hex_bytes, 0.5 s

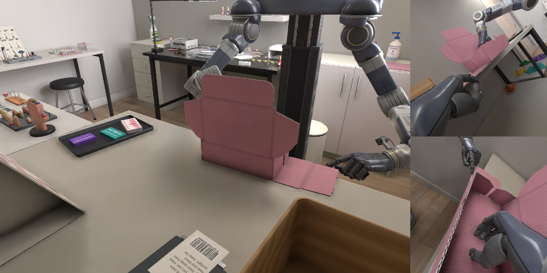R 85 442 788, -7 99 11, 72 13 -69, 26, tips 15 27 124, 21 67 125, 4 68 125, -13 68 122, -27 69 109. L 401 511 701, -61 79 -7, 78 62 9, 0, tips 33 -78 94, 29 -110 121, 5 -40 64, -10 -38 59, -22 -37 54. Base. Camera 1242, -1 45 89, 100 2 0

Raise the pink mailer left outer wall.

7FE7FE801800800800AB780080080080C7FC8098008008008008008008008008007995876DF68C8B490CFFF800800800800800800800800800800800800800800800800800800
